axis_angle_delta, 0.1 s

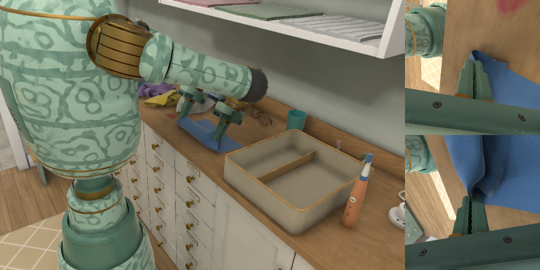R 413 -114 48, -49 0 -87, 87 0 -49, 2. L 411 105 45, -50 -1 -87, 87 0 -50, 2. Base. Camera -200 -851 600, 52 70 -49, 81 -58 3

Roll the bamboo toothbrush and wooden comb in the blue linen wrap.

right position: 0.5 0.0 -0.1; rotation: -0.02 1.00 0.00 2.4; gripper: 0.2
left position: 0.5 0.0 -0.2; rotation: -0.04 1.00 0.02 2.4
base: 0.0 0.0 0.0
